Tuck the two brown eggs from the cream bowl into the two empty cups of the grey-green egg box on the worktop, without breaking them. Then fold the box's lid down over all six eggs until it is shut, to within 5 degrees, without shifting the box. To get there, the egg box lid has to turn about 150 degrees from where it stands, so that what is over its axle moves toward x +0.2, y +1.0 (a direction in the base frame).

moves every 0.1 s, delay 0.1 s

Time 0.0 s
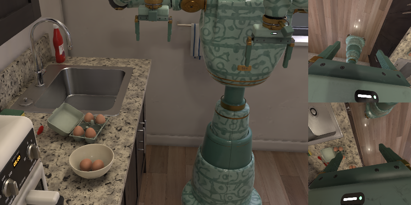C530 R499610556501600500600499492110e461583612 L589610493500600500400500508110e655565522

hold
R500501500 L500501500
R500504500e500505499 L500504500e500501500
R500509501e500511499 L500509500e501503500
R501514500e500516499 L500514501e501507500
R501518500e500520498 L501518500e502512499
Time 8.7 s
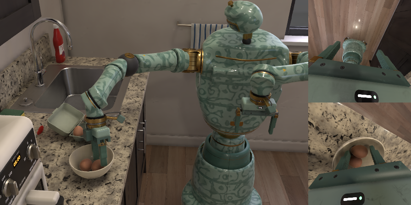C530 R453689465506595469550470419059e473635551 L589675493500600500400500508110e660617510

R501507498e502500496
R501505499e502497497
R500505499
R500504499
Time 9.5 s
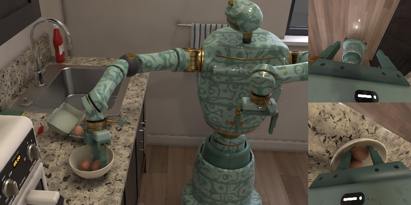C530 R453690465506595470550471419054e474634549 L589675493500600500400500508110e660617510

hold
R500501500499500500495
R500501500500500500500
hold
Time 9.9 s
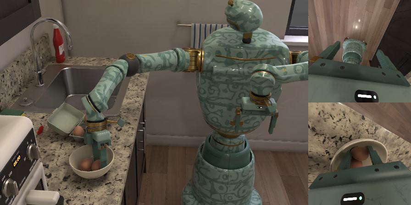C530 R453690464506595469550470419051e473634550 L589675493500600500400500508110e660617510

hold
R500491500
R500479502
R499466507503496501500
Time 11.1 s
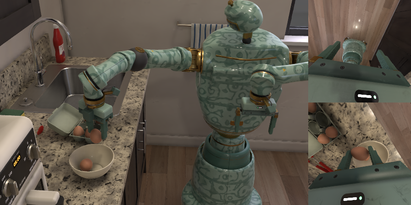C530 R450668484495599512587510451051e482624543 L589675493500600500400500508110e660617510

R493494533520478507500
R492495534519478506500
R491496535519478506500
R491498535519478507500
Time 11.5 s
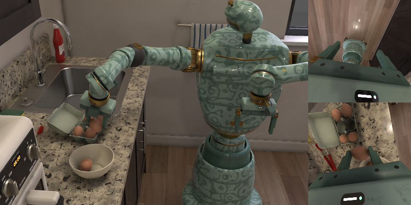C530 R446667498478591534595528486051e478622549 L589675493500600500400500508110e660617510

R491499535519478507500e489491523
R491501535519478506500e491489522
R491503535519478506500e493487523
R491507534519479506500e493490522
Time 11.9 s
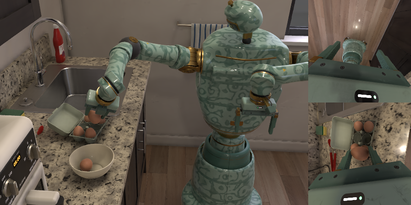C530 R443668512456577546590536526051e474618558 L589675493500600500400500508110e660617510

R491508531518480506500e494492520
R494510522513485505500e496496513
R497510513509490503500
R499507506505495501500
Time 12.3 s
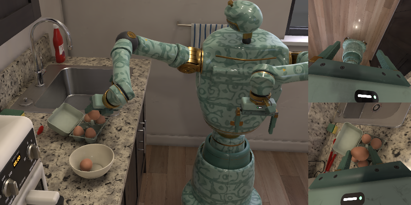C530 R440671521441565548579535550051e472616564 L589675493500600500400500508110e660617510

hold
hold
hold
hold
R500504501501500502500
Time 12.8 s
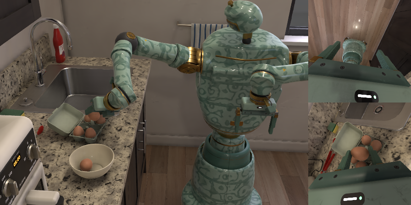C530 R440673522439563548578533554051e471616565 L589675493500600500400500508110e660617510

R501509502502500504500
R501514502
R501517501500500502500
R501517501
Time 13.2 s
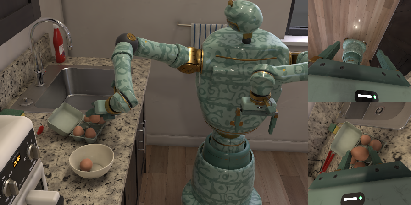C530 R440676523437560550576535554051e472617563 L589675493500600500400500508110e660617510

R501515501
R501510500
R500507500
hold
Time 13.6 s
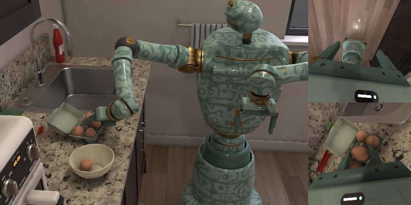C530 R440683523437559550576536554051e471620561 L589675493500600500400500508110e660617510

R500501501
hold
hold
R501499501500500500510
R500499501500500500509
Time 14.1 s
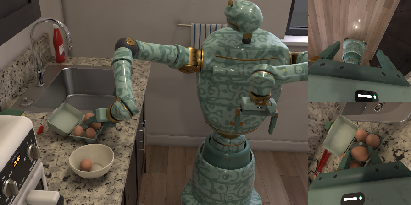C530 R440684523437559550576536554055e471621561 L589675493500600500400500508110e660617510

hold
hold
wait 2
R501494500
R501485499
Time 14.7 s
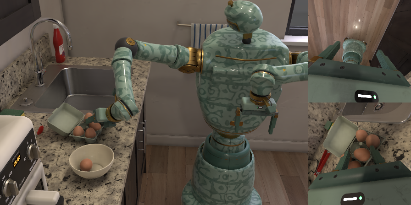C530 R440684523437559550576536554060e471621561 L589675493500600500400500508110e660617510

R501476494497500499500e501492504
R501473486492500497500e500493506
R501476479487500496500e499496506
R501483474484500495500
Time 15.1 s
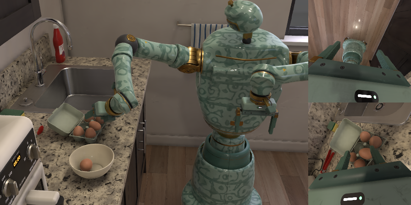C530 R440674518439565545577538551060e471617563 L589675493500600500400500508110e660617510

R502489471483500495500
R502493469482500495500
R502496467482500495500
R503497464482500494500
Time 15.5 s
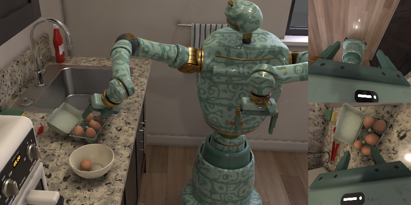C530 R441670506444578527580544541060e472618562 L589675493500600500400500508110e660617510

R503498462482499495500
R503500461482499495500
R503502460482500495500e502509488
R503503459482500494500
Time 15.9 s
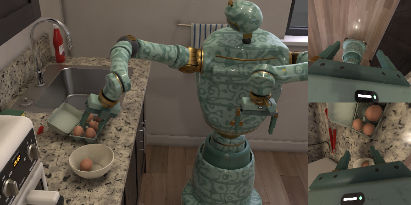C530 R442669490451587506584546529060e473620558 L589675493500600500400500508110e660617510

R503505458482499494500
R503506460483499495500
R503507466485499496500
R502508476488500497500
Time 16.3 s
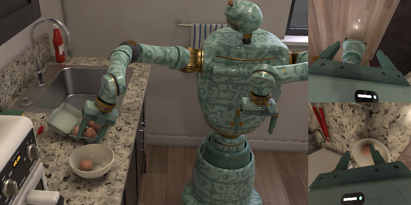C530 R443671474457589486587545519060e474622554 L589675493500600500400500508110e660617510

R501506488493500498500
R501503496
hold
R500500500499500500500
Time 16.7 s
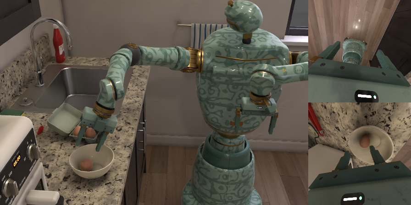C530 R443673467460589476589544514060e475624552 L589675493500600500400500508110e660617510

R500500500
hold
hold
hold
R503502503499499498495
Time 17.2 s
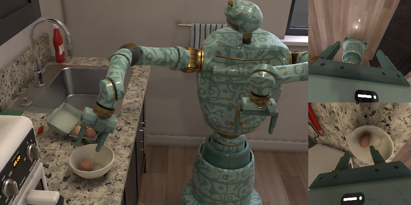C530 R443674467460588476589544514060e475624552 L589675493500600500400500508110e660617510

R506507504498498496500
R504514503498498496496
R500521501499499497500
R497524498
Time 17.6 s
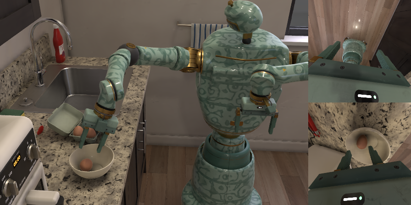C530 R444678468464589473590540515052e472626555 L589675493500600500400500508110e660617510

R495522496
R494518496
R495514497
R496510497
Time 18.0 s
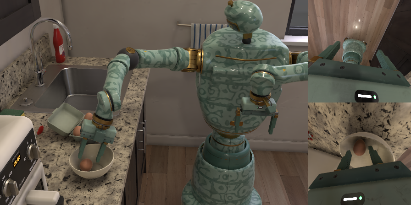C530 R442687466465590473591540515052e473630552 L589675493500600500400500508110e660617510

R497507498
R499503499
hold
hold
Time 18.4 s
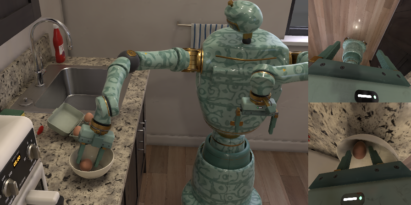C530 R441690465465590473591540515052e473631551 L589675493500600500400500508110e660617510

R500499501500500500495
hold
R500499501500500500495
hold
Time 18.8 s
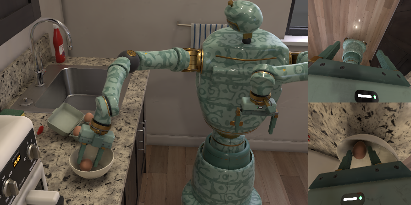C530 R441690466465590473591540515047e473631551 L589675493500600500400500508110e660617510

R500499501500500500495
hold
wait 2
R501488501
R500475502
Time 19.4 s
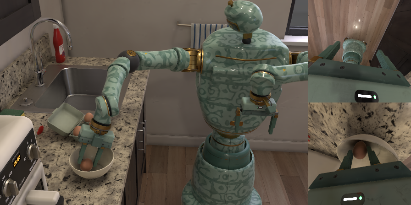C530 R441689466465590473591540515043e473631551 L589675493500600500400500508110e660617510

R499463507503499500500
R498457512507499501500
R497461518513499502500
R496470523518498502500
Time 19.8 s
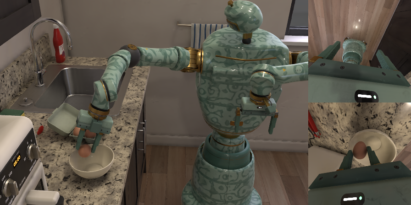C530 R440672470465592481590539520043e475624551 L589675493500600500400500508110e660617510

R495480526520498502500
R495485527520498502500
R494488529520497502500
R494490531521497502500
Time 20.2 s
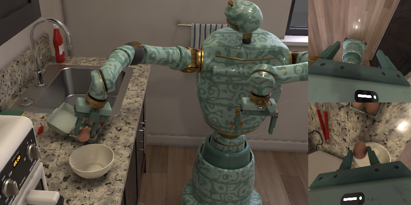C530 R438666481463593506588533534043e479620547 L589675493500600500400500508110e660617510

R494493533520498502500
R494495533520498502500
R493497535520498502500
R493499535520498502500
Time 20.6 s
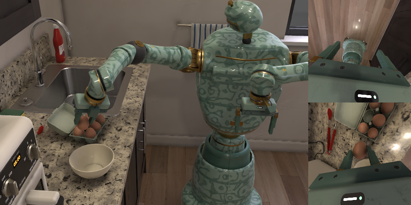C530 R435664495460586530586524545043e480619547 L589675493500600500400500508110e660617510

R492501536520498502500
R492502537521497502500e493503508
R492505537521497502500e491506509
R492507536520498502500e494502509
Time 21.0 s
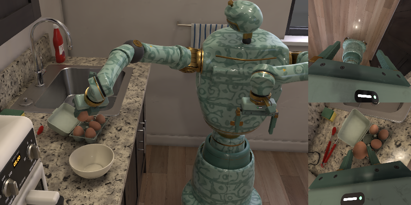C530 R432665510456573552583512554043e477620551 L589675493500600500400500508110e660617510

R493510535520498503500e496500506
R494513532519498502500e498500505
R495515524514498501500
R497514514509499501500
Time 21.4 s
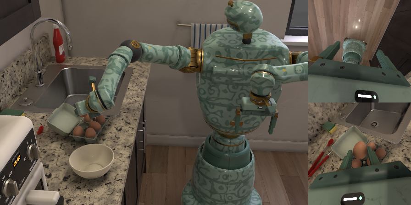C530 R429671523452557567581500558043e475621553 L589675493500600500400500508110e660617510

R499509507e502500497
hold
R501499501500500500500
hold
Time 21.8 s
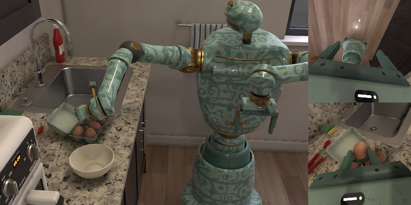C530 R429673525451554569581498559043e476621552 L589675493500600500400500508110e660617510

hold
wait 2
R498503501501500500500
R496508501502500500500
R497513500502499501500
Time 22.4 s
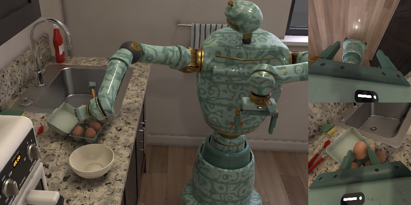C530 R428675525452553570581497558043e476622551 L589675493500600500400500508110e660617510

R498516500501499501500
R500516501
R500513501
R500510501
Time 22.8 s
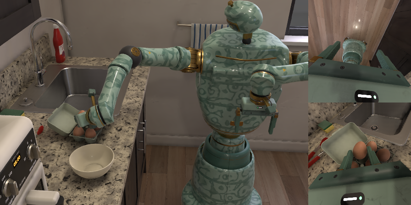C530 R428682525450552570581497559043e476626550 L589675493500600500400500508110e660617510

R500507501
hold
hold
hold
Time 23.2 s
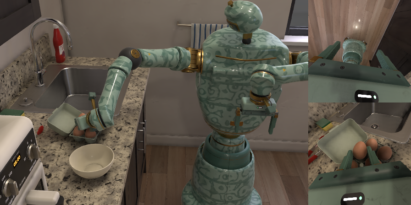C530 R427684525451552570581497559043e475627550 L589675493500600500400500508110e660617510

R500500500500500500510
R500500500500500500509
hold
hold
hold
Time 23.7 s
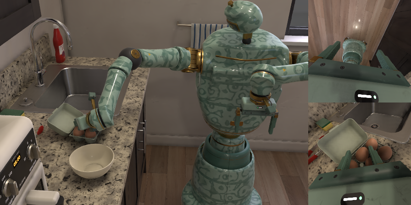C530 R427684525451552570581497559052e475627549 L589675493500600500400500508110e660617510

hold
R500494501
R499484501
R497477502498498498500
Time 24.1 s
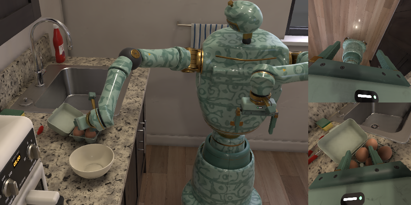C530 R427682525451552570581497559052e476626550 L589675493500600500400500508110e660617510

R493475503494495496500
R489479505491492494500
R487485506489490492500e480500540
R486491505488489491500
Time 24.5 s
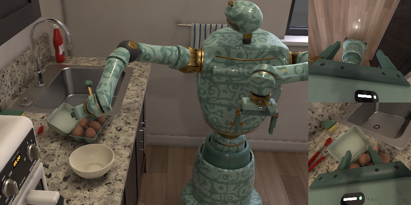C530 R424673526449561560575498566052e470622563 L589675493500600500400500508110e660617510

R486493505487489491500
R486494505487490492500
R485496506488490492500
R484497507488489492500
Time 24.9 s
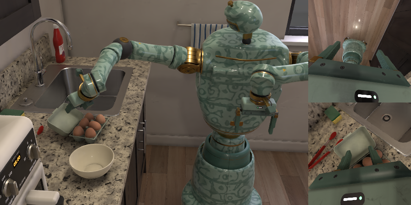C530 R419670527449576541565502576052e465626575 L589675493500600500400500508110e660617510

R484497507488489492500
R484498507488490492500
R483498508488490491500
R483499508488489491500
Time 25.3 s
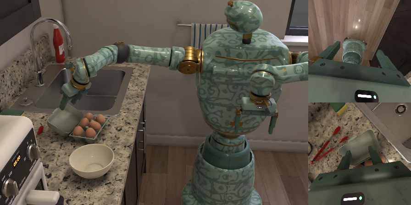C530 R411669530456588516552510585052e460638588 L589675493500600500400500508110e660617510

R483499508488489492500
R482500508488489492500
R482501508488489492500
R482501509487489492500
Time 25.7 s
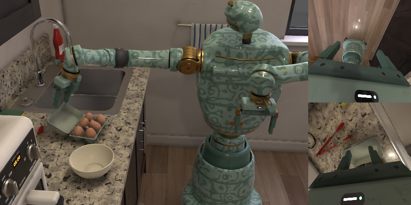C530 R403669534467594493539521590052e460646593 L589675493500600500400500508110e660617510

R483501509488489492500
R483502508488489491500
R484504508488490491500
R488504506490491493500
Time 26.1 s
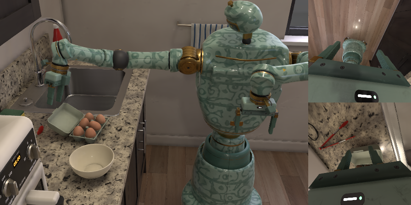C530 R396670537482594471528533590052e460645593 L589675493500600500400500508110e660617510

R492505504493493496500
R495503502495496498500
R498502502
hold
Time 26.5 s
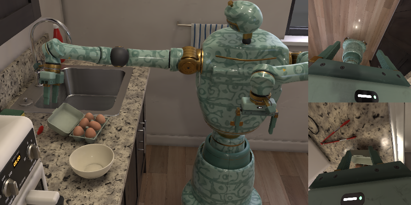C530 R393672539490591461523541589052e460642592 L589675493500600500400500508110e660617510

hold
hold
hold
R501506500500500500460
